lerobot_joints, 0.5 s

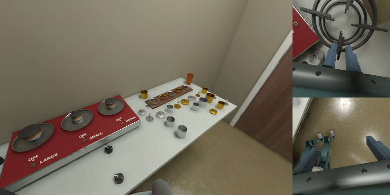R joints 132 77 -101 105 -72 115 -148, 358 -400 384, 0 0 -100, 0 -100 0, 110. L joints 76 140 -83 119 -72 88 -119, 100 530 218, -2 -18 -98, -99 13 0, 21. Torso joints 475. Base. Camera 116 9 567, 79 8 -60, 11 -99 0
{"right_j1.pos": 131.8, "right_j2.pos": 76.8, "right_j3.pos": -101.3, "right_j4.pos": 105.5, "right_j5.pos": -72.0, "right_j6.pos": 115.4, "right_j7.pos": -148.0, "right_grip.pos": 100, "left_j1.pos": 75.8, "left_j2.pos": 140.1, "left_j3.pos": -83.1, "left_j4.pos": 119.2, "left_j5.pos": -72.4, "left_j6.pos": 87.7, "left_j7.pos": -119.0, "left_grip.pos": 19, "t1.pos": 475.3, "forward.pos": 0.0, "left.pos": 0.0, "turn_left.pos": 0.0}

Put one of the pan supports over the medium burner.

{"right_j1.pos": 131.7, "right_j2.pos": 76.7, "right_j3.pos": -101.3, "right_j4.pos": 105.5, "right_j5.pos": -72.0, "right_j6.pos": 115.4, "right_j7.pos": -148.0, "right_grip.pos": 100, "left_j1.pos": 76.0, "left_j2.pos": 139.7, "left_j3.pos": -85.6, "left_j4.pos": 119.4, "left_j5.pos": -73.8, "left_j6.pos": 85.6, "left_j7.pos": -119.0, "left_grip.pos": 19, "t1.pos": 475.3, "forward.pos": 0.1, "left.pos": -0.2, "turn_left.pos": 0.0}
